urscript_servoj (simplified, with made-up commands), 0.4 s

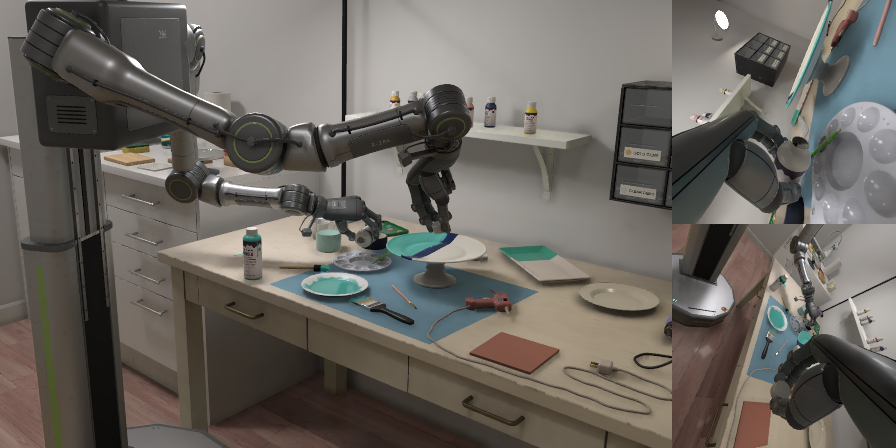R joints 63 12 45 52 -105 -116, 792 -120 309, 31 13 -94, -63 77 -10, 20, tips 20 36 148, 29 74 149, 8 74 148, -12 52 67, -26 50 60. L joints -14 21 103 -36 -33 28, 506 538 73, 36 58 -73, -90 2 -43, 40, tips 19 -23 148, 29 -80 149, 7 -81 150, -12 -51 66, -26 -50 60. Torso joints 856. Camera 945 -1460 682, -25 93 -27, 97 26 0
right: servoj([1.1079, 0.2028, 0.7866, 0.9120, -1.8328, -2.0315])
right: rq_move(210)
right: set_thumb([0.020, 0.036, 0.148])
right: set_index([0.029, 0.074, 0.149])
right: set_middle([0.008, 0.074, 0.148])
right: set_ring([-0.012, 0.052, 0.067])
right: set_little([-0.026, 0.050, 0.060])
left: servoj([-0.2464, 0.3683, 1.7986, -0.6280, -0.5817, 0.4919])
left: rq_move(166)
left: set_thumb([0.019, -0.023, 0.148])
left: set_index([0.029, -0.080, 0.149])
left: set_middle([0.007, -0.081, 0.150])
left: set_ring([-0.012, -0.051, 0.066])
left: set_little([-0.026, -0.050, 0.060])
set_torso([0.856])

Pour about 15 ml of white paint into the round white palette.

right: rq_move(244)
right: set_thumb([0.023, 0.074, 0.132])
right: set_index([0.025, 0.053, 0.141])
right: set_middle([0.007, 0.056, 0.139])
right: set_ring([-0.013, 0.051, 0.067])
right: set_little([-0.025, 0.050, 0.060])
left: servoj([-0.2469, 0.3682, 1.8002, -0.6280, -0.5827, 0.4907])
left: rq_move(199)
left: set_thumb([0.023, -0.071, 0.132])
left: set_index([0.026, -0.056, 0.141])
left: set_middle([0.006, -0.057, 0.140])
left: set_ring([-0.012, -0.052, 0.066])
left: set_little([-0.025, -0.049, 0.061])
